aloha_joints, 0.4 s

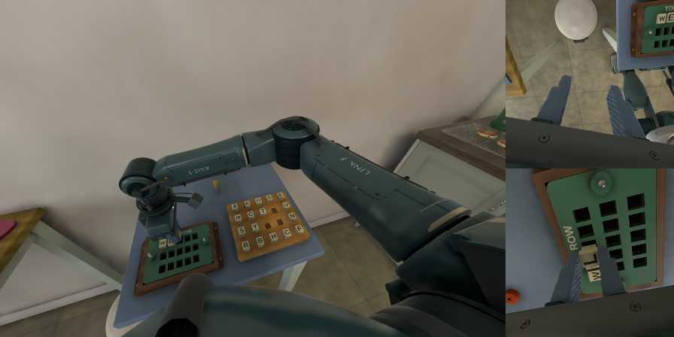R joints 87 -4 -99 82 -91 81 -4, 392 109 66, -1 0 -100, -100 -1 1, 21. L joints 116 76 -87 119 -71 111 -152, 341 335 283, 0 1 -100, -32 -95 -1, 44. Torso joints 382. Base. Camera 110 -24 498, 72 -22 -65, -29 -96 0
[2.019, 1.319, -1.526, 2.071, -1.234, 1.932, -2.655, 0.40, 1.526, -0.077, -1.724, 1.432, -1.586, 1.419, -0.063, 0.19, 0.382, 0.000, 0.000, 0.000]

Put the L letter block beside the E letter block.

[2.019, 1.319, -1.526, 2.071, -1.234, 1.932, -2.655, 0.40, 1.496, -0.080, -1.749, 1.417, -1.610, 1.392, -0.069, 0.14, 0.382, 0.000, 0.000, 0.000]
